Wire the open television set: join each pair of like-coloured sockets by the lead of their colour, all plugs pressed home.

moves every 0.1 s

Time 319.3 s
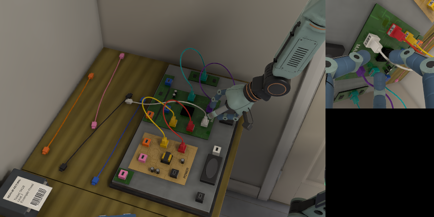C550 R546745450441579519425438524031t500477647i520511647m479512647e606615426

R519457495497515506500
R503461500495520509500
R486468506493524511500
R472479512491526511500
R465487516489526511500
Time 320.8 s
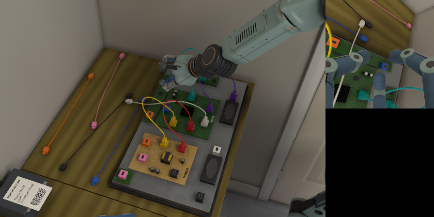C550 R503724469444569546546479586031t500477647i520511647m479512646e598619420

R469504514484520514500
R469505514484520514500
R469508514483520514500
R470512513482520514500
R474518512482519513500
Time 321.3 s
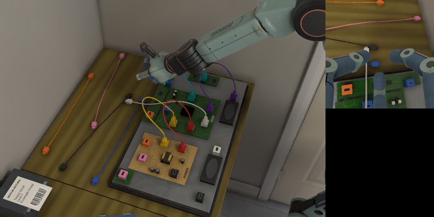C550 R486729476444570544575521562031t500477647i520511647m479512646e588630425

R478524510481519512500
R484529507481520511500
R490532505481520510500
R493534504480519509500
R494534503480519509500
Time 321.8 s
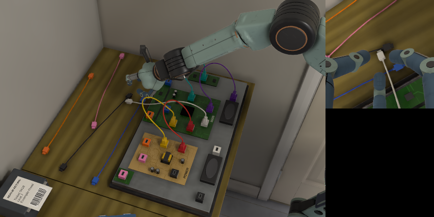C550 R480747479446575537584552518031t500477647i520511647m479512647e579645431

R494534503481519509500
R495533503483518509500
R495532503488513506500
R495528503494507502500
R497517501
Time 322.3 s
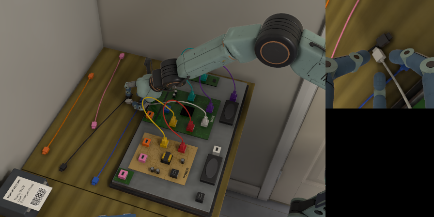C550 R477762481446578533579560485031t500477647i520511647m479512646e574659435

hold
hold
R501500500
hold
R499501500499500501500t500505500i496498500m504498500
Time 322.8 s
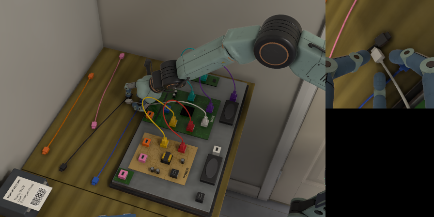C550 R477764481446578533578560485031t500477647i520511647m479512647e574660435

R498504500496501505500
R497508500493501509500t500505500i495498500m504498500
R498509501t500505500i495497500m504498500
R499507501498500502500t500505500i496497500m504498500
R500506500t500505500i495497500m504498500
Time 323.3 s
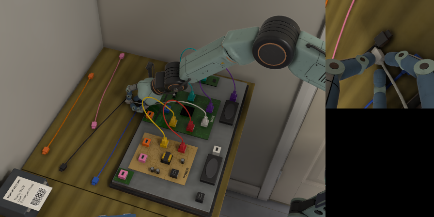C550 R476767481440575528573566480016t500485647i514508647m485509647e574663437

R500505500t500505500i495497500m504497500
R500504501t500505500i495497500m504497500
R500504500t500505500i495498500m505497500
Rt500501500i494499500m505498500
R500503500i499502500m505498500
